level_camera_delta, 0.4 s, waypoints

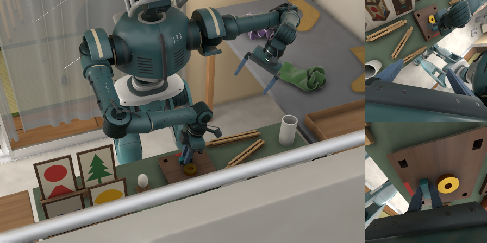R 12 1325 1300, -26 96 -9, 32 0 -95, 20. L 245 1089 1449, -49 86 -13, -82 -40 41, 110. Base. Camera 1378, 0 66 75, 100 0 0

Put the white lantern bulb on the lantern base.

R499494500500499500512 L500500500 B500500500
